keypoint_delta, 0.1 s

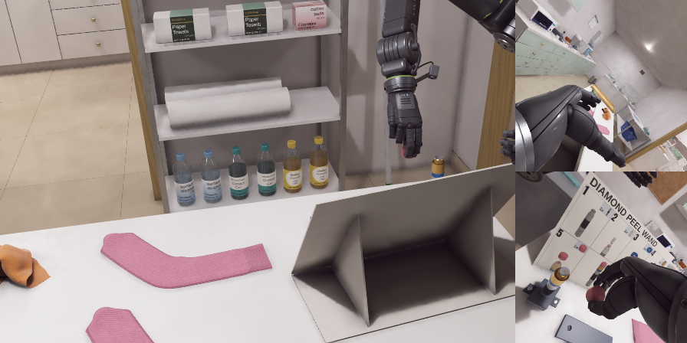R 276 609 1103, -1 100 -1, 2 -1 -100, 20, tips 13 22 104, 21 54 105, 5 54 105, -9 36 47, -18 35 43. L 382 430 840, -73 0 69, 69 -5 73, 81, tips 13 10 103, 18 -89 104, 3 -89 105, -11 -90 102, -24 -88 86. Camera 1613, -3 50 86, 100 6 0

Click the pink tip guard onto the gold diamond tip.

R548489497502499486501500516t501510498i499495499m500495498r500499500l500500500 L500500500500500500500500500
